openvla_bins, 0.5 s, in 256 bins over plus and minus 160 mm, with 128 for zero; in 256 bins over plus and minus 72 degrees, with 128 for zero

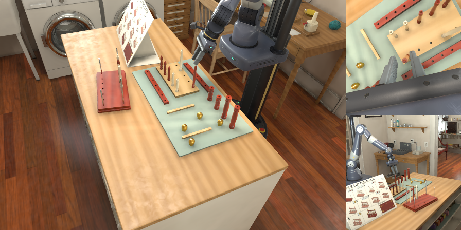R 104 -254 1255, -43 68 60, -16 -71 69, 28. Base. Camera 891, 4 -70 -71

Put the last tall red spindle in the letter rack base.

142 132 133 128 128 128 64 128 128 128
